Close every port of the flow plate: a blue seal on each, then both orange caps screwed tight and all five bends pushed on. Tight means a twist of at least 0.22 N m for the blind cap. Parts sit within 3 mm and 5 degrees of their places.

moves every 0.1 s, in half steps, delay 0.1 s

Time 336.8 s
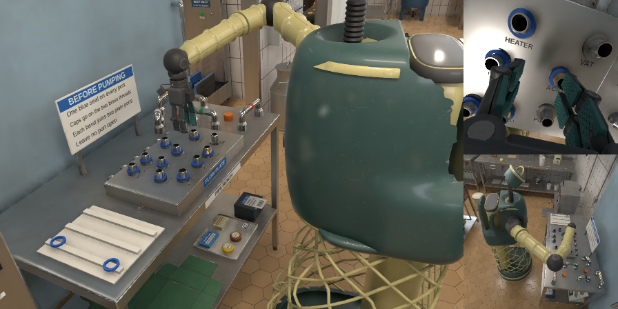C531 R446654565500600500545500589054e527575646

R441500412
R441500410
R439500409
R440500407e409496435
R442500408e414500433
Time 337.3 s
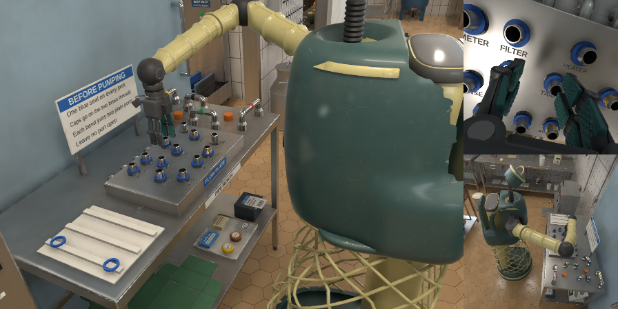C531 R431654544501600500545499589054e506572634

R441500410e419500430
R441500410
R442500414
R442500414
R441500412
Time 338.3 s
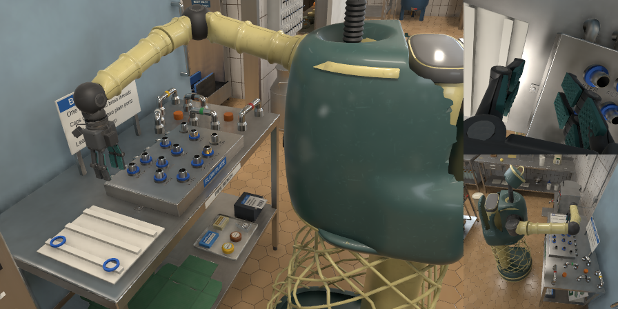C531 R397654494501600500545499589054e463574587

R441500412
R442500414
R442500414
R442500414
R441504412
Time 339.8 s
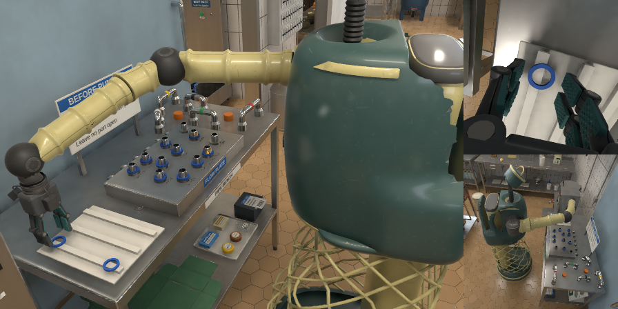C531 R369673452500600500545500589054e447592540

hold
hold
R502504501
R502510501
R501520498
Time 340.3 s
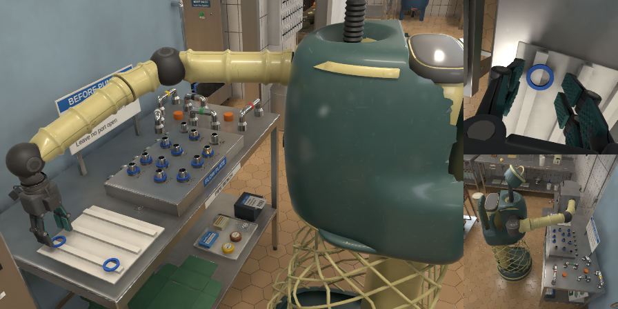C531 R369674452500600500545500589054e447592541

R501526498
R500524500
R500518500
hold
R501502498
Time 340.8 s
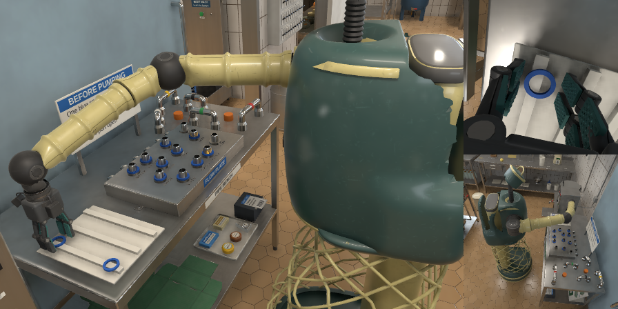C531 R369679452501600500545500589054e447595540

R500500500500500500482
hold
hold
hold
R501498498500500500497
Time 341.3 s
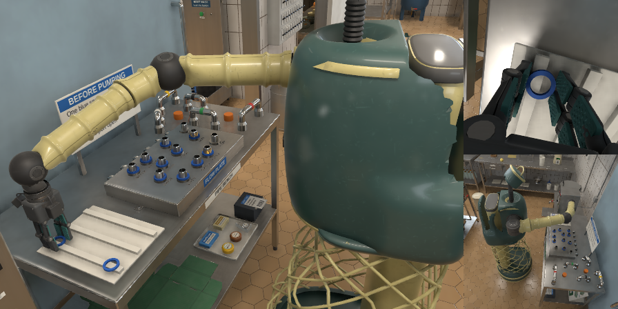C531 R369679452501600500545500589036e447595540

hold
hold
R500500500500500500508
hold
hold
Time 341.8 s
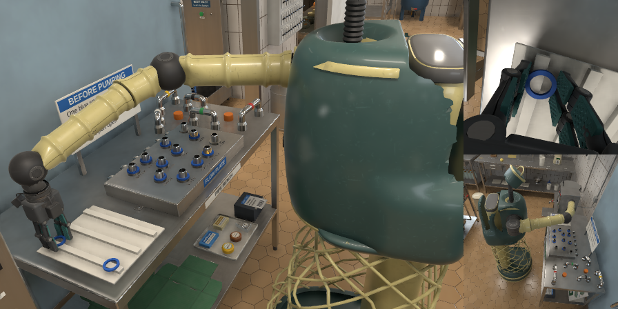C531 R369679452501600500545500589038e447595540

hold
hold
R502484501
R500462500
R500432500
R503412503
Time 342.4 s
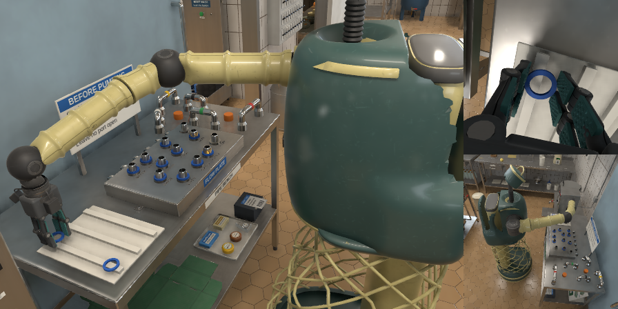C531 R369674452500600500545500589038e447593540

R514404517
R528414533
R548446556
R564476571
R572496580
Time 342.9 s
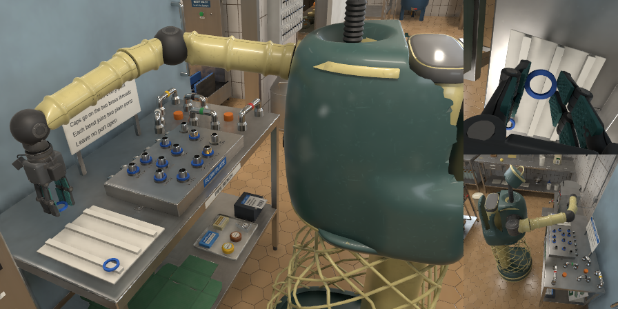C531 R377654461500600500545500589038e450579552

R574500582
R574502582
R573500584
R573500584
R575502585
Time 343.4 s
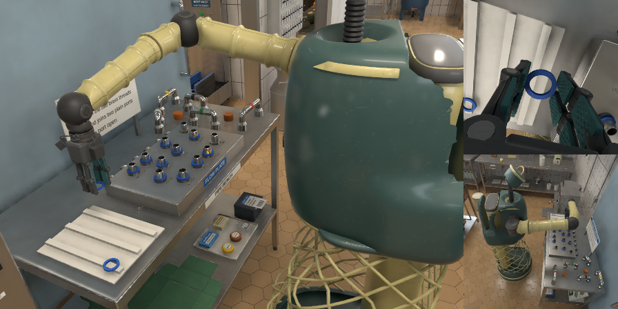C531 R397653483499600500545501589038e460573579

R574502582
R574502582
R572500580
R574500580
R574502582
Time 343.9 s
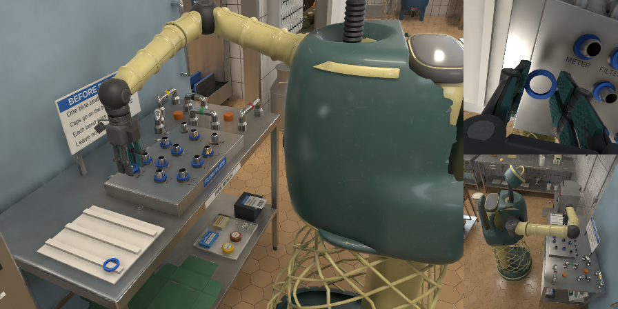C531 R419653507500600500545500589038e478569608

R574502582
R572500582e575502578
R572502580e576510575
R574502582
R574502582
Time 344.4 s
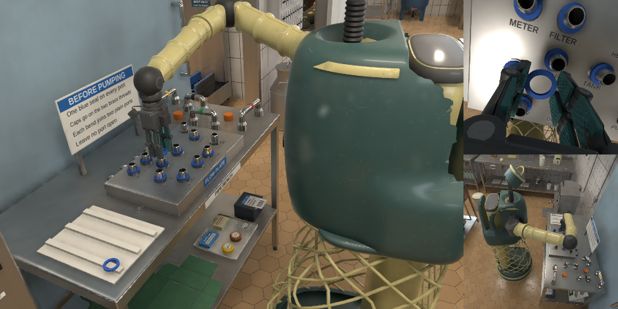C531 R438654528500600500545500589038e500570629

R574500580
R574500580
R574502580e603520562
R574502582
R572502582
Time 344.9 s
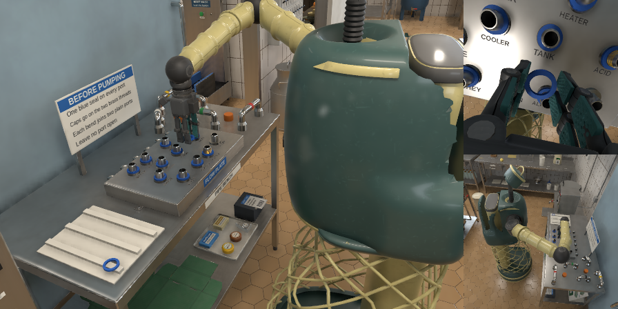C531 R459654550500600499545501589038e528573646

R572502580
R571512577
R563522569
R539532543
R516532517e519524506
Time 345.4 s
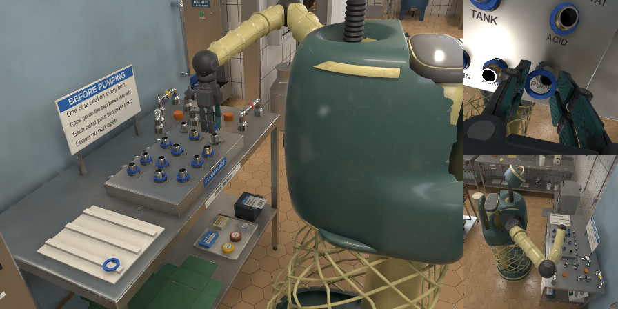C531 R475658568500600499545501589038e555581655

R503522503
R500508500
hold
hold
R499506498
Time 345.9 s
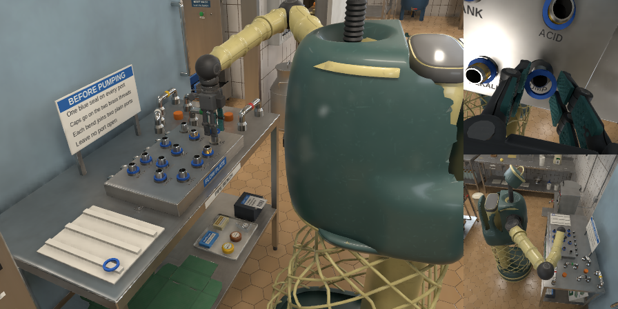C531 R475661568500600500545500589038e556583656

R499514498
R497524497
R499530498
R500528500
R500520500499500502510
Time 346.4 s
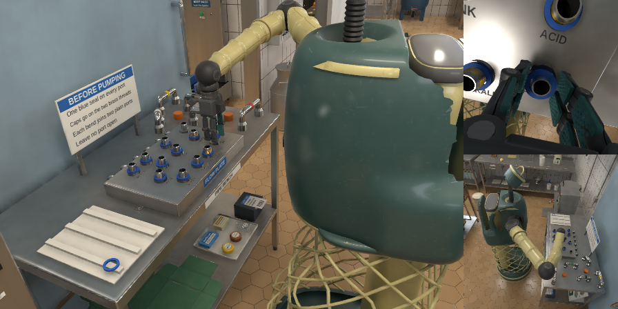C531 R475667568501600500545500589038e554584655

R501510498
R501504498
R500500500
hold
hold
hold
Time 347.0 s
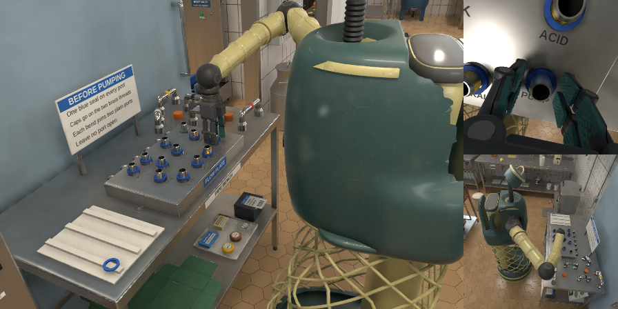C531 R475668568500600499545500589049e554585656

R501484498
R499464496
R492440483
R485428466500500500505
R473446438e430464477
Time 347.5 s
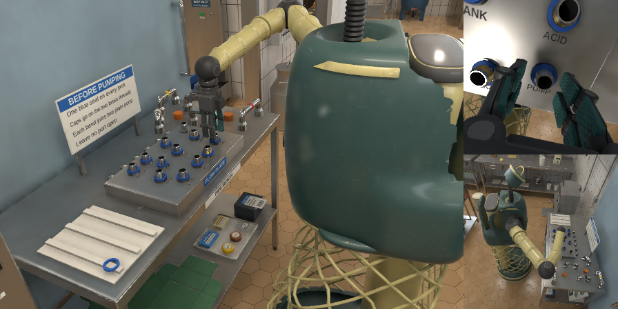C531 R474657565500600499545501589053e552579654

R463474414e394468464
R456494401501500498500e372470452
R456500401e378472447
R459500400e384476443
R459500400e389480438
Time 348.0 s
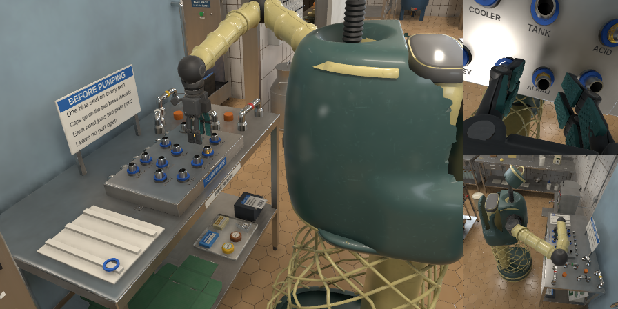C531 R464654543501600500545499589054e527573645

R457500400e393486433
R457500400
R457500400
R457500400
R457500400e415498421
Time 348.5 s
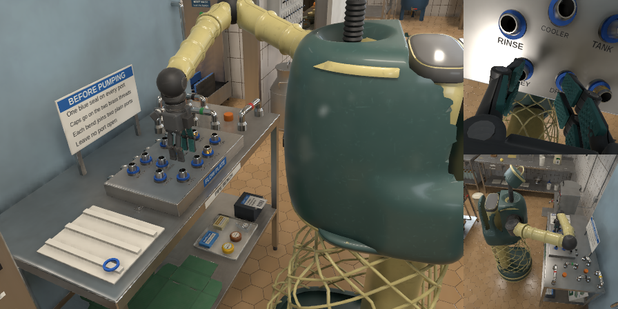C531 R451654514501600501545499589054e492567622

R457502400e420500418
R458502402e427500416
R458500404e433500416
R458500402e438502415
R458500402e441504412
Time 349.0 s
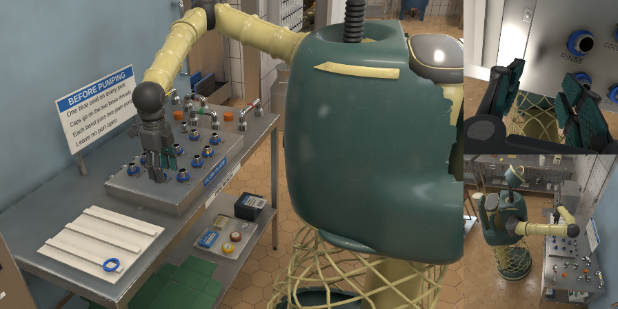C531 R439654487501600500545499589054e472567599

R456500401e445508411
R458500402
R458500402
R456500401
R456500401
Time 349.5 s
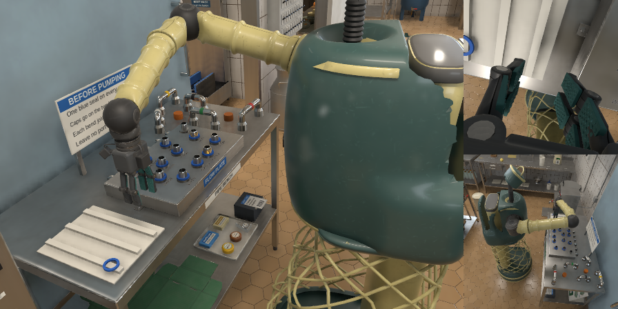C531 R427654461501600500545499589054e458568573

R458500402
R458500404
R458504404
R460518411
R464538423
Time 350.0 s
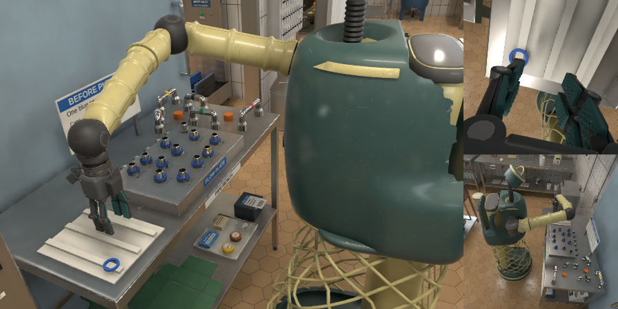C531 R417654437501600500545499589054e452571552

R478566454
R491586483
R498574499
R499548502
R502522501
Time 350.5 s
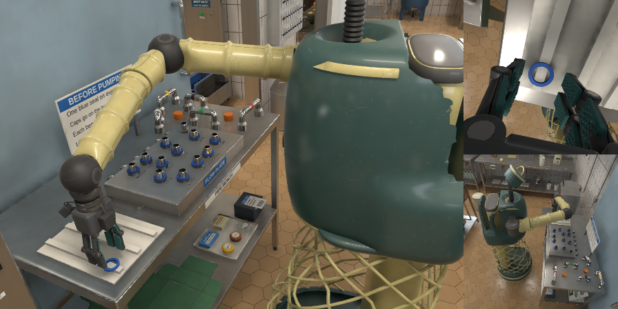C531 R413672428501600500545500589054e448582539

hold
R499500504
hold
hold
hold
R500504500
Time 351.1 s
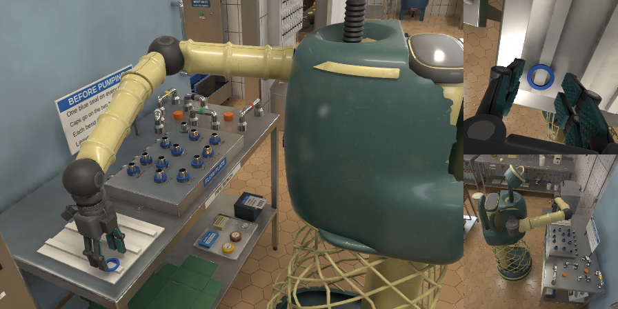C531 R413673429501600500545500589054e448583539

R502510501
R502520499
R501528498
R500526500
R500518500
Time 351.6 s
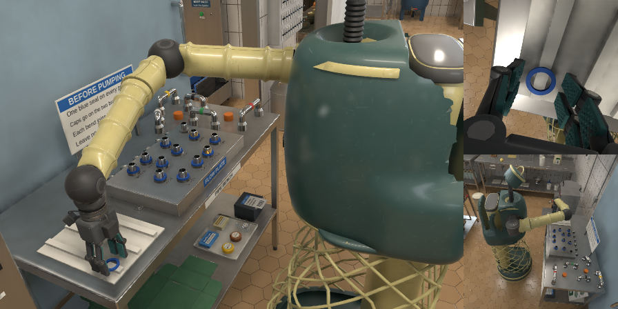C531 R413678429501600500545500589054e447586538

hold
hold
R500500500500500500481
hold
hold
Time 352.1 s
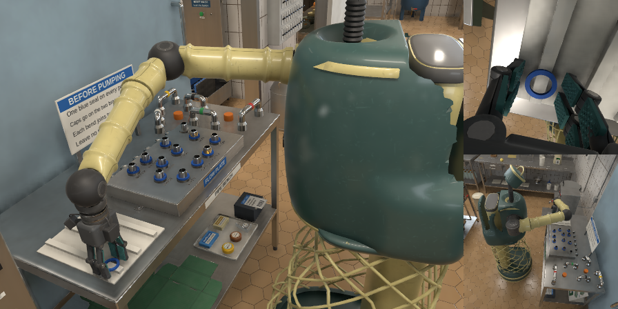C531 R413680429501600500545500589040e447587538

hold
hold
hold
R500484500
R500462500
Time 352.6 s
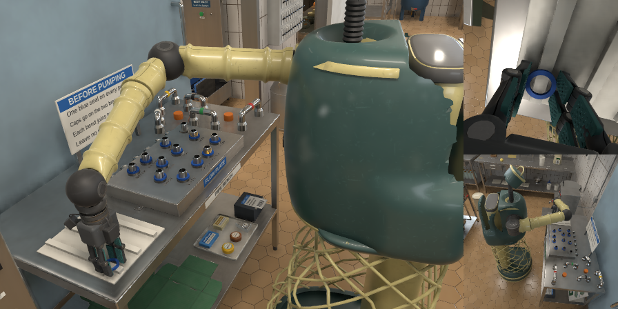C531 R413679429501600500545500589037e447586538

R500432500
R501412502
R503402520
R508414542
R512444572500500500500
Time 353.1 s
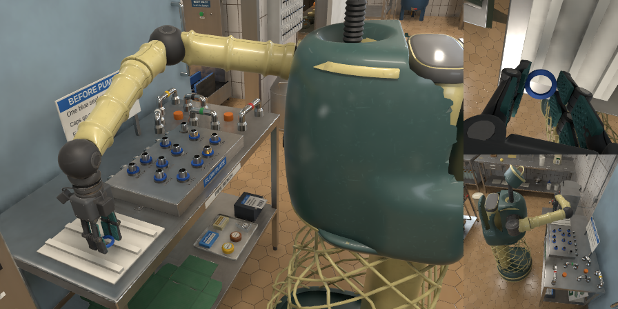C531 R413659431500600500545500589038e449576542

R516478594
R519496606
R518500608
R518502608
R519502612e535502600
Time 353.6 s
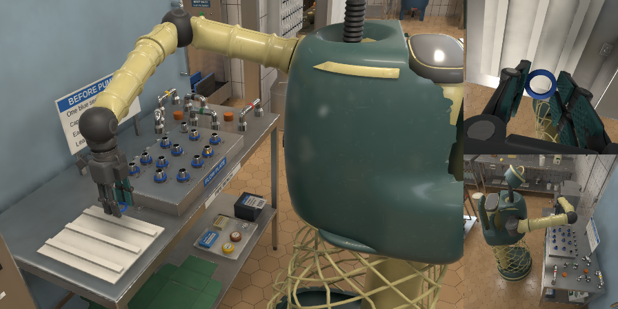C531 R419654460499600499545501589038e457569571

R520502610
R520502610
R520500610
R520502608
R518502608
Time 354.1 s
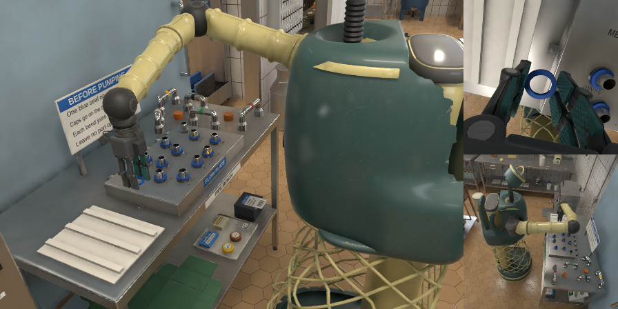C531 R424653486500600499545501589038e467569592

R518502608e560506587
R518500608e563508583
R520500610e569506583
R519500606e571504577
R519500604e571510571
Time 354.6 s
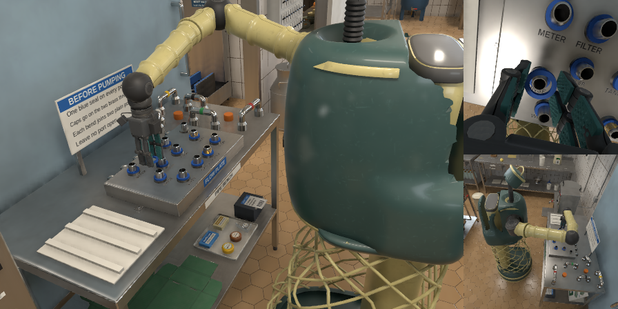C531 R429654516500600499545501589038e485570616

R519500606
R518500608
R518500608
R518500608
R518500608
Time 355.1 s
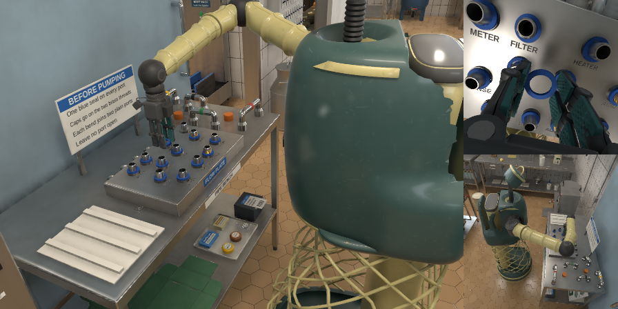C531 R434654544500600499545501589038e506572634

R521500606e583518550
R521500606e583522545
R518500608e584518541
R518498608e578516533
R519500606e578520532
